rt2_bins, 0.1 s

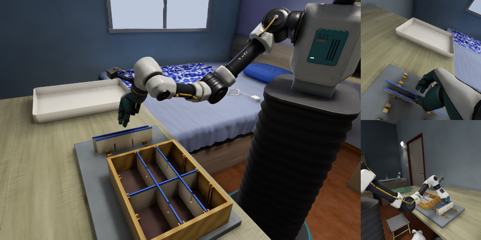R 500 -524 121, 33 1 -94, -46 -87 -18, 11, tips 15 34 124, 23 60 126, 6 60 125, -10 40 66, -21 39 60. Base. Camera 951 7 512, -74 -47 -48, -56 82 5

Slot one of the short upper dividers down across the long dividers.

0 128 126 125 128 128 128 228 128 128 128 128 128 128 128 128 128 128 128 128 128 128 128 128 128 128
